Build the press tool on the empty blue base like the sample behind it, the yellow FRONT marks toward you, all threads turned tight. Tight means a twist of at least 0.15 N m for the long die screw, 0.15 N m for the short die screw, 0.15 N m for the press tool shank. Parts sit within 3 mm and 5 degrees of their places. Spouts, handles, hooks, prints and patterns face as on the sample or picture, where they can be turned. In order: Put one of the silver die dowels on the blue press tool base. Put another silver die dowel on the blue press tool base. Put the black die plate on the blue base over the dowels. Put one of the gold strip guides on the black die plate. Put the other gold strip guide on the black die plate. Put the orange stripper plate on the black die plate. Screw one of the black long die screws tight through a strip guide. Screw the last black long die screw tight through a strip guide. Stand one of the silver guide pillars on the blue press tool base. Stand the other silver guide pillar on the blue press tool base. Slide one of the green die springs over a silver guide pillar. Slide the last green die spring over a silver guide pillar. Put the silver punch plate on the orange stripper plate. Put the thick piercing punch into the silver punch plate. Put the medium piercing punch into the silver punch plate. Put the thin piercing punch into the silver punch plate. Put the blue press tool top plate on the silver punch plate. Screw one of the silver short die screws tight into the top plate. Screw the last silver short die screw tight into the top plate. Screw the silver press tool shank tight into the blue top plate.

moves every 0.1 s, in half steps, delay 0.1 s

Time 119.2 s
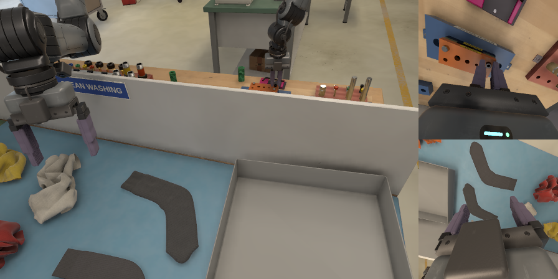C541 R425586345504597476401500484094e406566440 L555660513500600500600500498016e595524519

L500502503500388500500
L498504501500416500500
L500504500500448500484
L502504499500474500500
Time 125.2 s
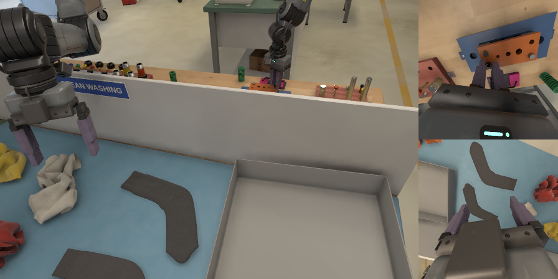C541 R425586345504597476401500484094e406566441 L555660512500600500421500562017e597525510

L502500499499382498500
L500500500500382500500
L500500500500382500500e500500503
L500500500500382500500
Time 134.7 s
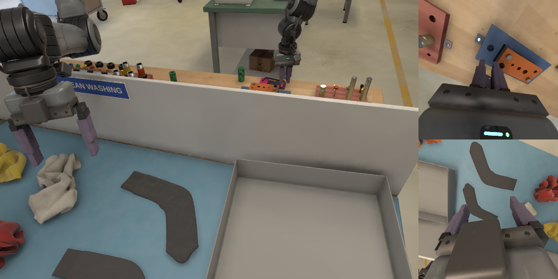C541 R425586345504597476401500484094e406566441 L567657512500600500400500496017e599517512

L602502493500436500500
L602504493500436500500
L600504495500434500500
L599502493502434499500
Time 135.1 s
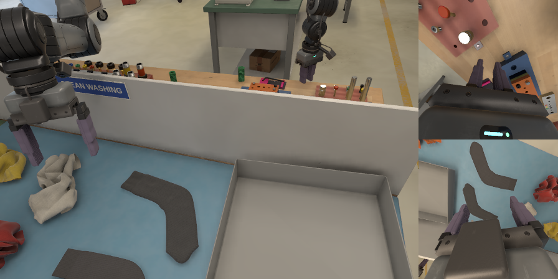C541 R425586345504597476401500484094e406566441 L589658510499600500414499450025e600513513

L601502492502436499500
L602502493499436498500
L600504495499436498500
L599504493500434500500
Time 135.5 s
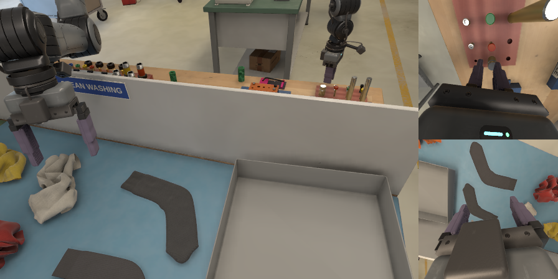C541 R425586345504597476401500484094e406566441 L611658508500600500448500415025e600513512

L598504491500436500500
L589506493502442499500
L576508496502450499500
L557510495500462500500
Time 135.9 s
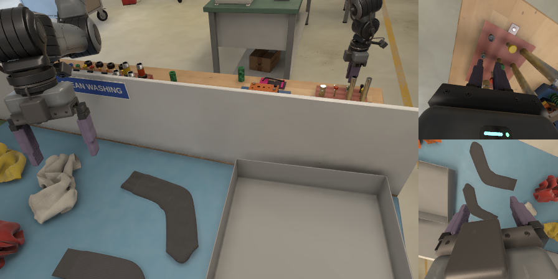C541 R425586345504597476401500484094e406566441 L632659507500600500493500400025e598521510

L542510498499474498500
L527510499500484497500
L517510499502492499500
L509508498500496500500
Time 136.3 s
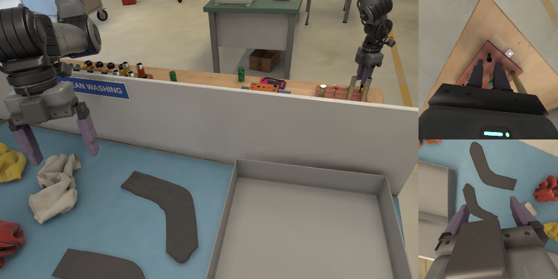C541 R425586345504597476401500484094e406566441 L642661507500600500516500401025e595529508

L503506500
hold
hold
hold
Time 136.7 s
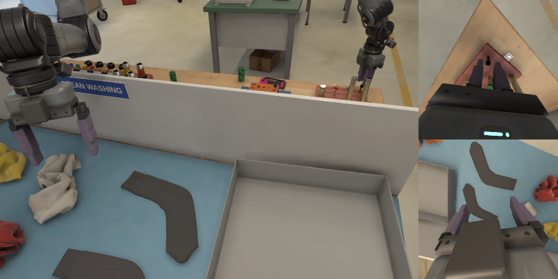C541 R425586345504597476401500484094e406566441 L643663506500600500518500402025e593532508

L500510500
L500518500
L499520498
L500514500
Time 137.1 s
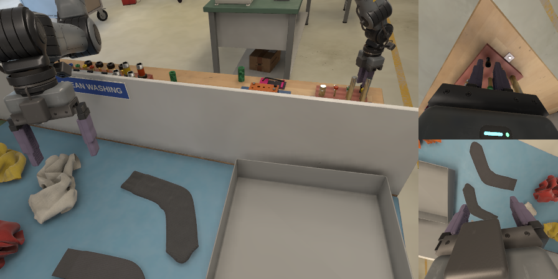C541 R425586345504597476401500484094e406566441 L643665506500600500517500402025e592536507

L501510502
L501506502
hold
hold
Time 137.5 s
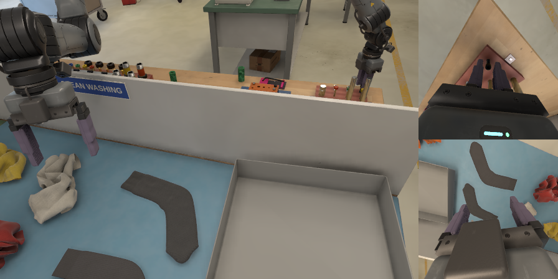C541 R425586345504597476401500484094e406566441 L643667506500600500517500402025e589540506

L500500500500500500475
hold
hold
hold
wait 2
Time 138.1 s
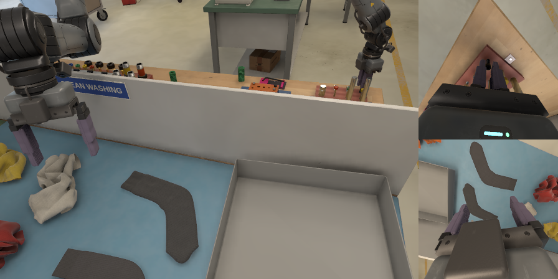C541 R425586345504597476401500484094e406566441 L643667506500600500517500402012e589540506

hold
hold
L500488500
L500474500
L503450500
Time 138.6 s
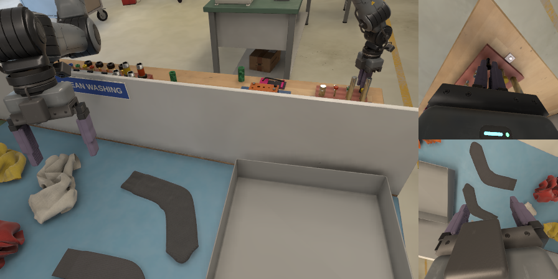C541 R425586345504597476401500484094e406566441 L643665506500600500517500402011e590538506

L496436501500496500500
L474436503500480500500
L446446502498460501500
L420464505500444500500
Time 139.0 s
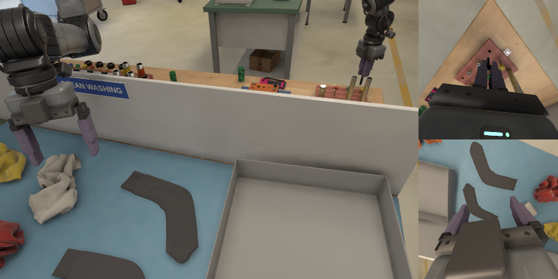C541 R425586345504597476401500484094e406566441 L640652507501600500528500404011e599519511

L405480506500434500500
L397492505500428500500
L395494506500424500500
L395496506498422501500
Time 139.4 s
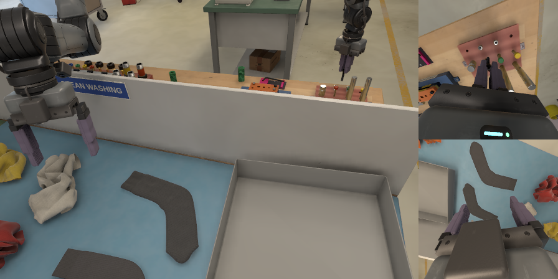C541 R425586345504597476401500484094e406566441 L619648508502600501572499430011e602505514

L397498508498422501500
L395498509498422501500
L395496506498422501500
L394496508500422500500
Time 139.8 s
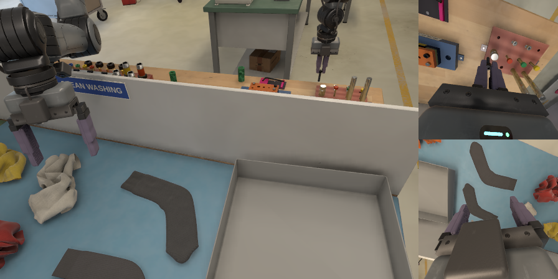C541 R425586345504597476401500484094e406566441 L596647510501600500598499483011e602502515

L395496506500424500500
L395496506500424500500
L397496508500422500500
L395498506497422500500e494534499
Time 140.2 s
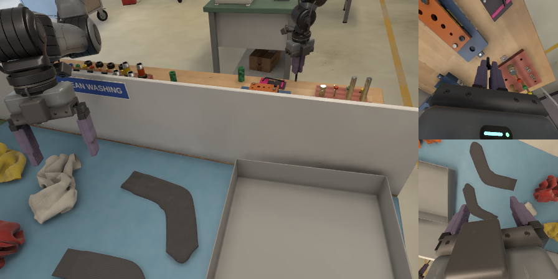C541 R425586345504597476401500484094e406566441 L573646511501600501592499540011e602505515

L397498508497424500500
L397496505499424498500
L398498509500424500500
L408502506498432501500
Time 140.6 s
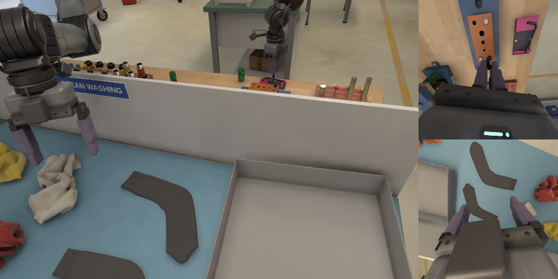C541 R425586345504597476401500484094e406566441 L550645513501600501554499584011e600514516

L423506505500442500500
L440508504500456500500
L456512502500468500500
L476514501500480500500
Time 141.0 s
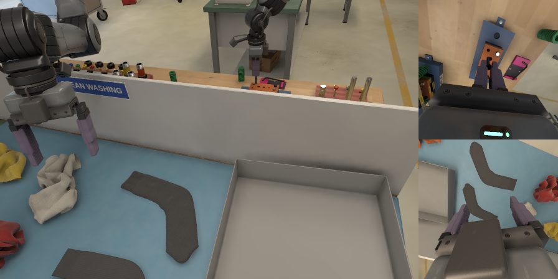C541 R425586345504597476401500484094e406566441 L534647514501600501516499599011e595525518

L487514500500490500500
L496510501
L498506501
L500502500500500500500
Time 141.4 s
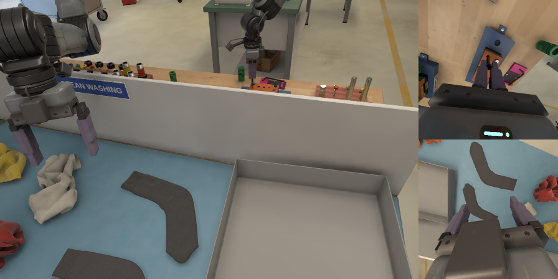C541 R425586345504597476401500484094e406566441 L531650514501600501509499600011e593529519

hold
hold
L500506500
L501510502
L500510500
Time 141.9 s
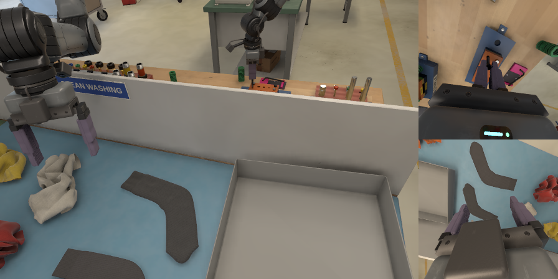C541 R425586345504597476401500484094e406566441 L531651514501600501509499600011e593530519

L500510500
L500508500
L500504500
hold
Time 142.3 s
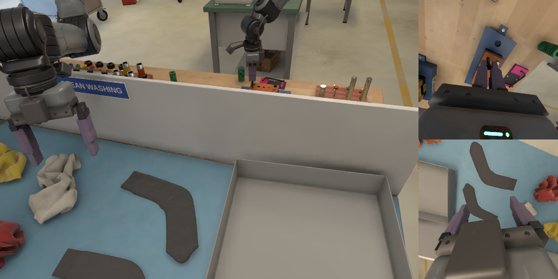C541 R425586345504597476401500484094e406566441 L531652514501600501509499600011e592531519

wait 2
L500504500498500501500
L500510500
L500512500
L500512500
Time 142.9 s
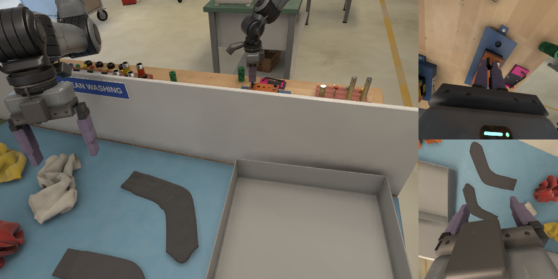C541 R425586345504597476401500484094e406566441 L531654514500600500509500600011e592532519

L500510500
L500510500
L500512500
L502512499
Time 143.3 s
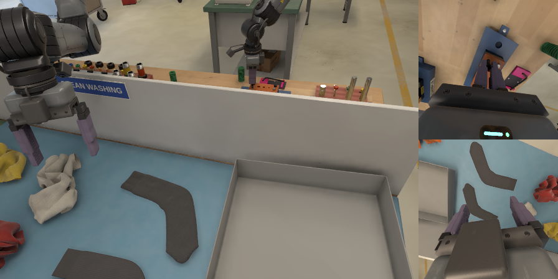C541 R425586345504597476401500484094e406566441 L531656514500600500509500600011e591533519

L502510499
L500510500
L500512500
L500512500
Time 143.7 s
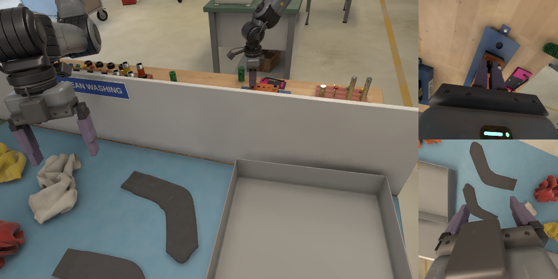C541 R425586345504597476401500484094e406566441 L531659514500600500509500600011e590535519

L500510500
L500508500
L500506500
hold
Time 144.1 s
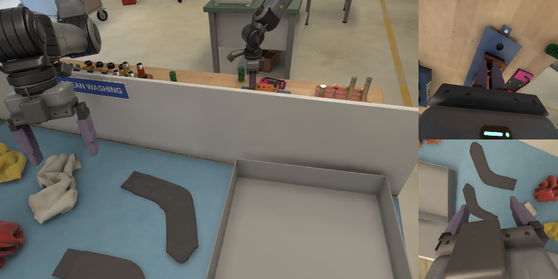C541 R425586345504597476401500484094e406566441 L531661514500600500509500600011e589537519

hold
L502502499500516500500
L502502499500538500500
L502502499500568500500e502504480
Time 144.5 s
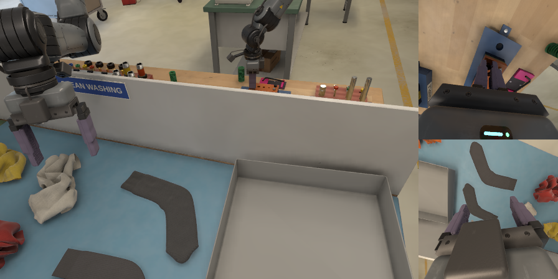C541 R425586345504597476401500484094e406566441 L531661514500600500514500599011e589537519

L502502499500596500500
L502502499500608500500
L502502499500610500500
L502502499500612500500e502504473
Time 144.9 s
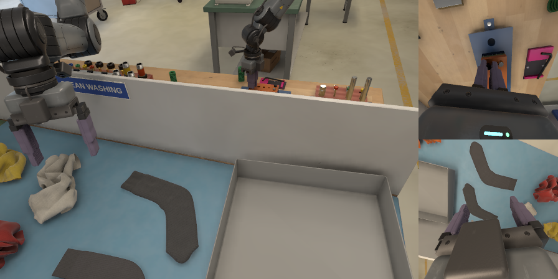C541 R425586345504597476401500484094e406566441 L531661514500600500570500571011e590537515

L502502499500612500500
L502502499500610500500
L499502498500610500500
L499502498500610500500e500504472
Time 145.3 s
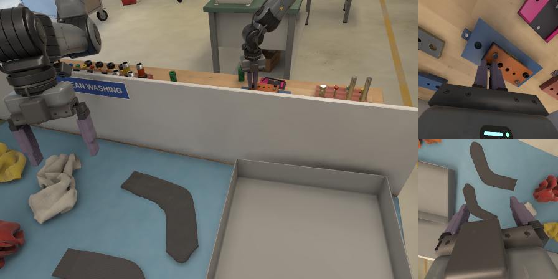C541 R425586345504597476401500484094e406566441 L531661514500600500600500495011e590538510

L499502498500610500500
L499502498500612500500
L499502498500612500500e498504468
L499502498500610500500
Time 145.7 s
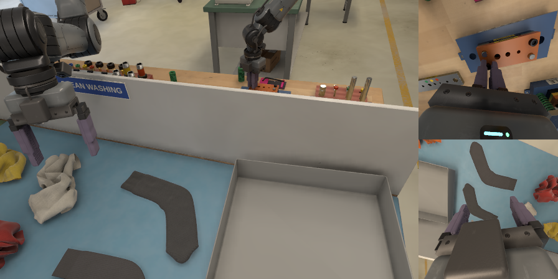C541 R425586345504597476401500484094e406566441 L532661514500600500564500423011e590538505

L500502500502610499500e498504481
L500502500502610499500e501502494
L500502500500610500500
L500502500501612502500e499500496
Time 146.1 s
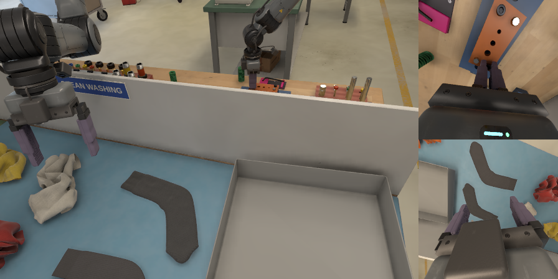C541 R425586345504597476401500484094e406566441 L532661514500600500486500401011e590539501

L500502500502612499500e499498506
L500502500500610500500e500500503
L500502500500610500500e500500500
L500502500500610500500e500502500
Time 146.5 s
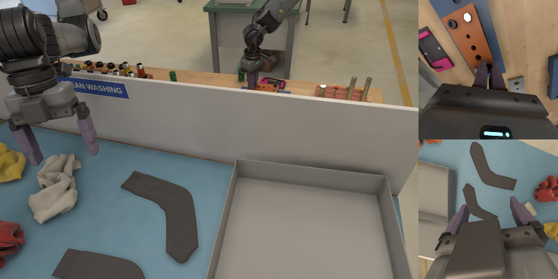C541 R425586345504597476401500484094e406566441 L531661514500600500417500444011e590539500

L500502500500610500500e499502498
L500502500500608500500e499502498
L500502500500608500500e500500503
L500500500500610500500
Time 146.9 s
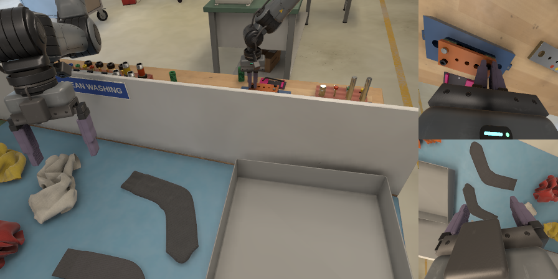C541 R425586345504597476401500484094e406566441 L531661514500600500403500524011e590539500

L500500500500606500510
L500500500500580500505
L500500500500550500500
L500500500500524500500
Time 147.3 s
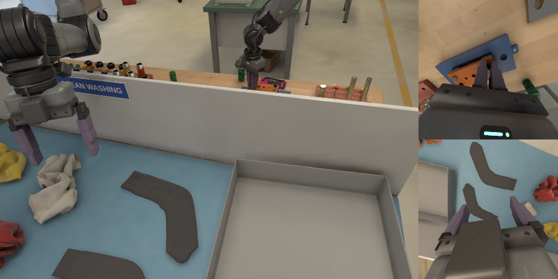C541 R425586345504597476401500484094e406566441 L531661514500600500445500583011e589539497

hold
hold
hold
hold
hold
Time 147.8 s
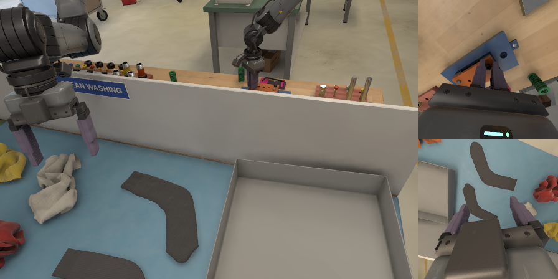C541 R425586345504597476401500484094e406566441 L531661514500600500454500589016e589539496

L500496500500484500500
L500492500502462499500
L501494502502428499500
L500498500500398500500
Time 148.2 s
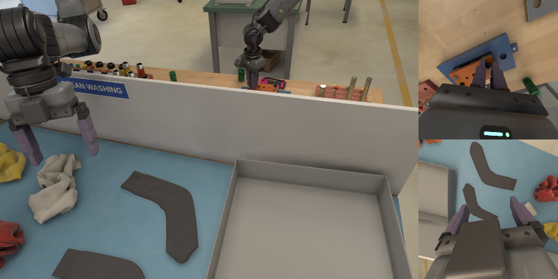C541 R425586345504597476401500484094e406566441 L531660514500600500436500577016e590539497

L500500500498384501500
L502500499499382498500
L500502500500382500500
L500500500500384500500
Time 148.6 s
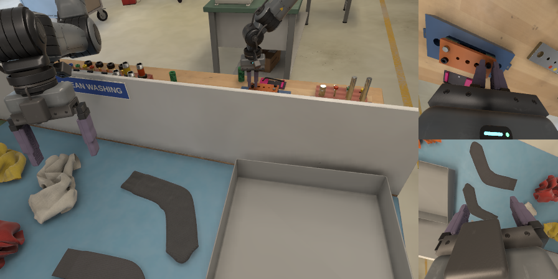C541 R425586345504597476401500484094e406566441 L531660514500600500400500501016e591538505

L501500502500382500500
L500500500500382500500
L500500500500382500500e499498518
L500500500499382498500
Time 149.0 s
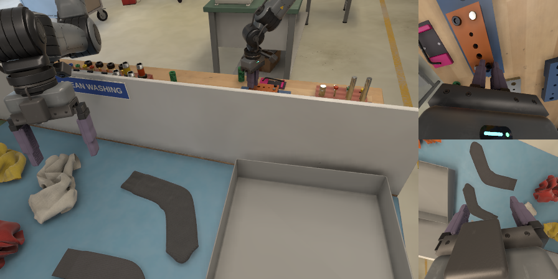C541 R425586345504597476401500484094e406566441 L532660514500600500437500422016e591537511

L500500500499384498500
L498500501500382500500
L500500500500382500500
L500500500500382500500
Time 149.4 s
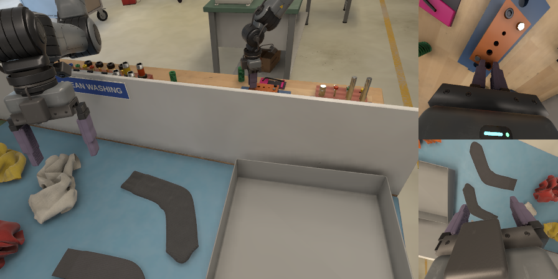C541 R425586345504597476401500484094e406566441 L531660514500600500521500402016e590536516

L500500500500382500500e498498517
L500500500500382500500
L500500497500382500500
L500500500500382500500
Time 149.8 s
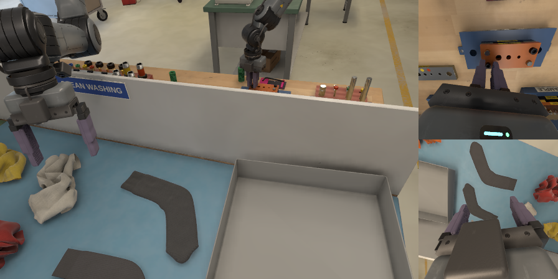C541 R425586345504597476401500484094e406566440 L532660514500600500590500456016e589536521

L500500500499382498500
L500502500499382498500
L498502501500382500500e494498518
L500500500500388500484
